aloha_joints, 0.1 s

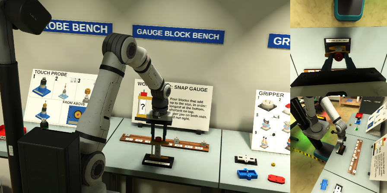R joints 18 23 111 0 46 -24, 521 -151 121, 0 0 -100, -11 99 0, 38. Torso joints 502. Camera -891 -437 847, 91 23 -35, 25 -97 3
[0.318, 0.408, 1.933, 0.001, 0.804, -0.426, 0.35, 0.502]

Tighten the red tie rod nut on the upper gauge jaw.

[0.317, 0.409, 1.932, -0.001, 0.804, -0.921, 0.35, 0.502]
